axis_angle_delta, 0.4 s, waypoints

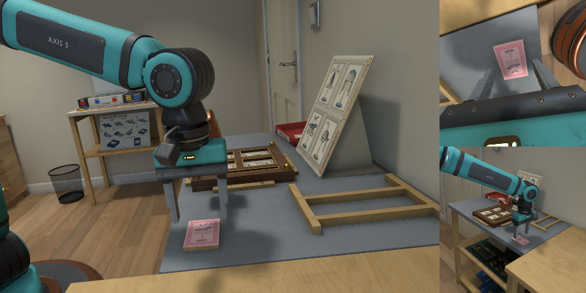R 678 -137 45, 0 0 -100, -99 -11 0, 72. Camera 801 -584 293, -16 95 -28, 99 14 -11

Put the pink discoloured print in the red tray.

position: 0.1 -0.1 -2.9
